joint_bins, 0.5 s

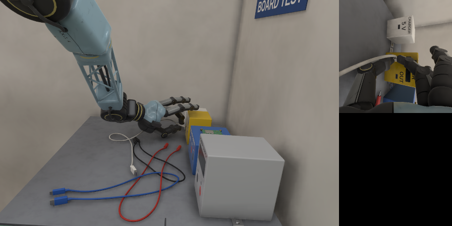R joints 35 92 48 89 -8 -51 -40, 976 4 52, 94 0 -35, 34 -22 92, 1, tips 0 -13 176, 30 94 177, 0 11 177, -30 94 176. Torso joints 683. Camera 413 -744 378, 55 79 -29, 83 -55 7

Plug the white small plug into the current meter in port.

128 128 127 127 128 130 129 0 128 128 128 128 128 128 128 128 128 128 128 128 128
